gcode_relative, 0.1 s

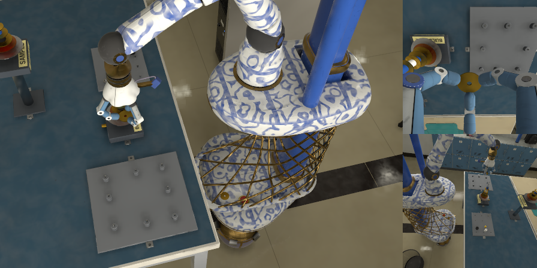R 503 166 1023, 1 1 -100, 48 88 1, 31, tips 0 -24 132, 20 12 132, -20 11 132. Base. Camera 519 946 2028, -16 -55 -82, -97 24 3

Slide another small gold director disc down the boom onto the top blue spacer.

G91 G1 X1.5 Y-21.0 Z13.5 A0.0 B0.0 C0.0 S16.0
